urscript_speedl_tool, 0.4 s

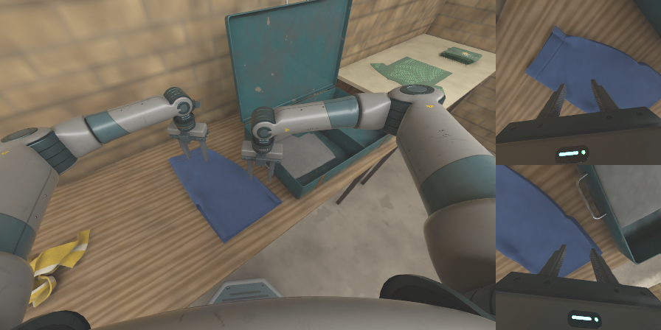R 47 594 405, 1 100 0, 99 -1 -14, 60. L -208 594 504, 1 100 1, 99 -1 -14, 63. Base. Head -5 52. Camera 712, 0 79 61, 100 0 0

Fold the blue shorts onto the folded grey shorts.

speedl(in_tool([0.034, -0.069, 0.021, 0.00, -0.02, 0.62]), a=5) # right
rq_move(126) # right
speedl(in_tool([-0.107, 0.028, 0.022, 0.01, -0.02, 0.62]), a=5) # left
rq_move(122) # left
set_base([0.000, 0.000, 0.000])
set_head([0.00, 0.00])
